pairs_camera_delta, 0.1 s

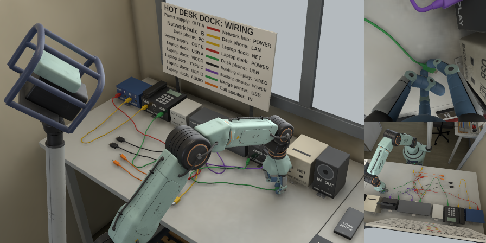R 329 230 1644, 9 81 58, 99 -3 -11, 22, tips 0 28 102, 14 5 148, -13 5 148. Base. Camera 1179, -7 -81 -58

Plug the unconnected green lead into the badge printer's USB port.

position x=-1 y=-1 z=-1 rotation rx=-0.1 ry=-0.8 rz=-0.6 grip=-15 thumb thumb_x=+0 thumb_y=+0 thumb_z=+0 index index_x=-22 index_y=-1 index_z=-11 middle middle_x=+21 middle_y=-3 middle_z=-10 | base forward=+0 left=+0 turn_left=+0.0
